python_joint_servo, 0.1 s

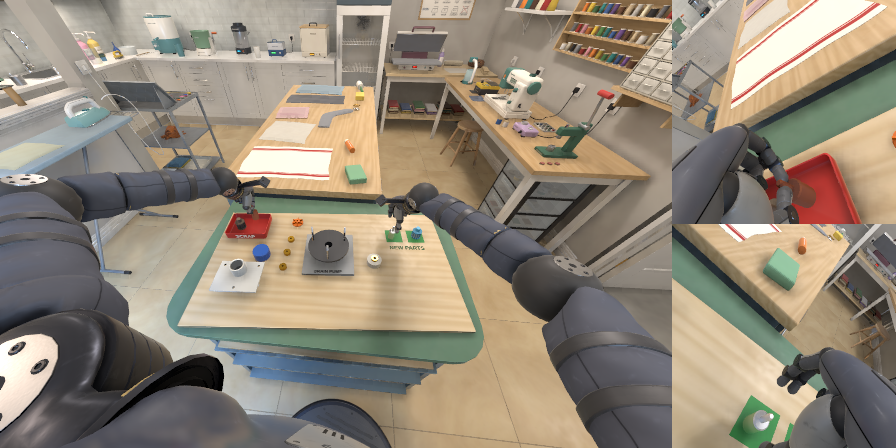R joints 75 -1 -92 41 -116 44 -151, 714 48 95, 0 0 -100, 92 39 0, 59, tips 15 9 125, 24 84 126, 6 84 125, -10 40 66, -21 39 59. L joints 91 72 -115 85 55 -44 66, 566 533 111, 0 0 -100, -86 -51 0, 0, tips 17 -36 106, 19 -54 108, 7 -45 63, -10 -42 56, -22 -41 51. Torso joints 798. Base. Head 22 46. Camera 125 31 651, 65 26 -72, 38 -93 0
right.servo_j([1.318, -0.014, -1.597, 0.719, -2.022, 0.771, -2.642])
right.gripper.move(0.059)
right.move_thumb(0.015, 0.009, 0.125)
right.move_index(0.024, 0.084, 0.126)
right.move_middle(0.006, 0.084, 0.125)
right.move_ring(-0.010, 0.040, 0.066)
right.move_little(-0.021, 0.039, 0.059)
left.servo_j([1.584, 1.262, -2.004, 1.491, 0.967, -0.762, 1.146])
left.gripper.move(0.000)
left.move_thumb(0.017, -0.036, 0.106)
left.move_index(0.019, -0.054, 0.108)
left.move_middle(0.007, -0.045, 0.063)
left.move_ring(-0.010, -0.042, 0.056)
left.move_little(-0.022, -0.041, 0.051)
torso.move(0.798)
base.move(0.000, 0.000, 0.000)
head.move(0.385, 0.799)

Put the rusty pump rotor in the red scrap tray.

right.servo_j([1.318, -0.011, -1.598, 0.724, -2.023, 0.771, -2.640])
right.gripper.move(0.060)
left.servo_j([1.542, 1.243, -2.005, 1.441, 0.960, -0.726, 1.171])
left.move_thumb(0.018, -0.041, 0.104)
left.move_index(0.020, -0.048, 0.105)
left.move_middle(0.007, -0.044, 0.063)
left.move_little(-0.021, -0.041, 0.052)
